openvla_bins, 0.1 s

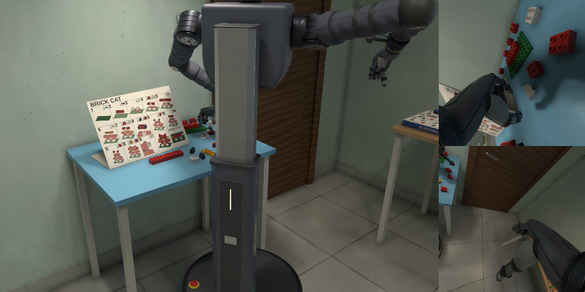R 612 -255 1491, 1 92 39, -2 -39 92, 96, tips 15 -12 123, 21 106 124, 4 106 125, -13 107 122, -28 104 102. L -78 -84 1919, -42 90 -6, 68 28 -68, 31, tips 16 -15 124, 15 -79 125, 6 -43 74, -10 -40 66, -21 -39 59. Base. Camera 722, -1 -92 -39

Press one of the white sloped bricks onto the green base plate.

128 128 128 128 128 128 255 128 128 128 128 128 128 128 128 128 128 128 128 128 128 128 129 127 132 118 121 135 82 128 128 128 128 128 128 128 128 128 128 128 128 128 128 128 128 128 128
